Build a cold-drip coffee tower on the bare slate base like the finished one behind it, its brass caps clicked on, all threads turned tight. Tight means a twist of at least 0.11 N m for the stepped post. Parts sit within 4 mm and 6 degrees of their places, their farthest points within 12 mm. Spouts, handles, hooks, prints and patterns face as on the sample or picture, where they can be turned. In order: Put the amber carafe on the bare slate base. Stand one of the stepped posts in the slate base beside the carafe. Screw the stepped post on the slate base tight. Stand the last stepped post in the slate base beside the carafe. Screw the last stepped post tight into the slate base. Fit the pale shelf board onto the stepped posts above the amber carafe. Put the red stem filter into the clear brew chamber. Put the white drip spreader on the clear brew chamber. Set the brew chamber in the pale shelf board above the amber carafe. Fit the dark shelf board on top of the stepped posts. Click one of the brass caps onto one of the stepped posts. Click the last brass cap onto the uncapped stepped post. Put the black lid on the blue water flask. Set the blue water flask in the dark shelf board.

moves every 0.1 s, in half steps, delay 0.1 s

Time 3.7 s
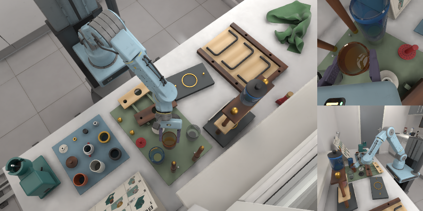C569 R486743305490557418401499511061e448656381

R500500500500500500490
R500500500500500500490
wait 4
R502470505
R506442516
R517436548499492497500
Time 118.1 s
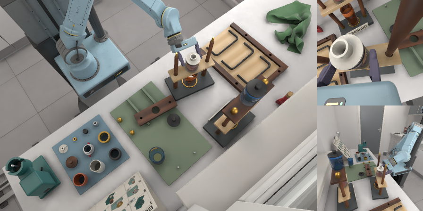C569 R511715383534554423408501461069e427645440

R445474549500490500500
R435474524500480500500
R429476504501470503500
R427480485501464503500
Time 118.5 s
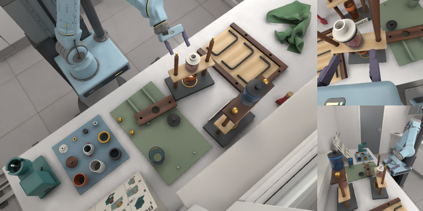C569 R498710389544555429415501447069e409636433

R426482478501464503500
R430488471502464501500
R434496462500464500500
R445506458499466502500e416502413
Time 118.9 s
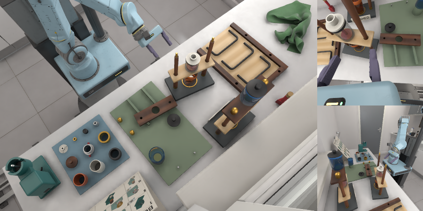C569 R484708384560556442430501428069e391631416

R453514455499466502500e425508415
R463522451500464500500e440514413
R470528448502464501500e444526395
R475536441501464503500e448540377
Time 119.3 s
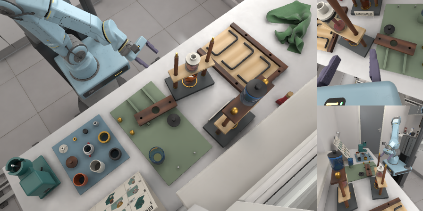C569 R474712374573556460452500412069e375632396

R479544437499464502500
R483550434499464502500
R483550434500464500500
R483548434502464501500
